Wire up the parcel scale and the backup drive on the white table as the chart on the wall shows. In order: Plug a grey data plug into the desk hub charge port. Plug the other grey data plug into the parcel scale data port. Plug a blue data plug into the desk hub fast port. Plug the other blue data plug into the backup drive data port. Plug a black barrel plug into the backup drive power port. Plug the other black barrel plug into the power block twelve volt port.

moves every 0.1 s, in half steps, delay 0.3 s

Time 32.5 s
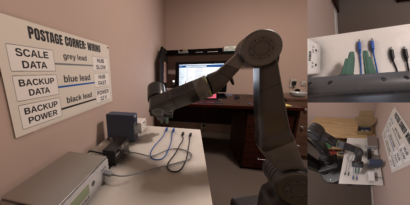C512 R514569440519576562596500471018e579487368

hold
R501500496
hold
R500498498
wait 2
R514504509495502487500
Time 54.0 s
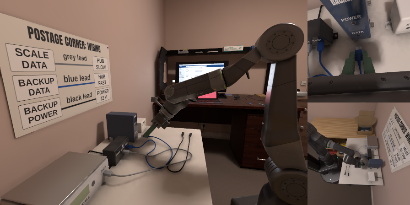C512 R489577416434575502522517596016e592484368

R481500506
R484498503
R486500503
R488498502
R492498502504500499500
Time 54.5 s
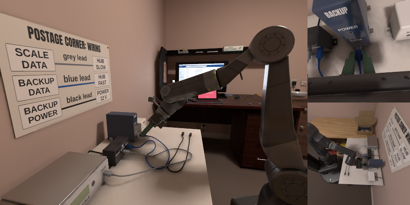C512 R485577419432574500522520596016e588485370

R492498502514500497500
R488498502522500496500
R484498503524500497500
R480498504524500497500
R476498505
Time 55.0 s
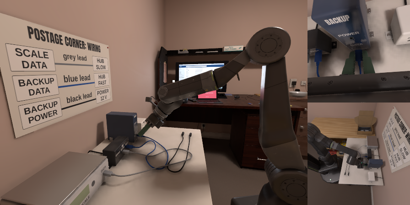C512 R483577419434575503522515596015e586485370

R474498505507498505500
hold
hold
hold
R494500501
